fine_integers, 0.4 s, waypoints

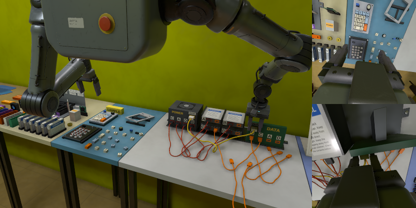R 502 -446 93, 14 0 -99, 0 -100 0, 35. L 305 350 223, 26 0 -97, 0 -100 0, 94. Base. Camera -579 -399 593, 85 37 -36, 40 -92 1
50182,-44610,9324,31316,33,2201,3501,30476,34987,22337,31128,-66,4086,9400,0,0,0

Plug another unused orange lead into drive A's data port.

49162,-44652,10493,31299,-175,2227,2302,30466,34986,22335,31129,-69,4085,9400,-21,5,-7
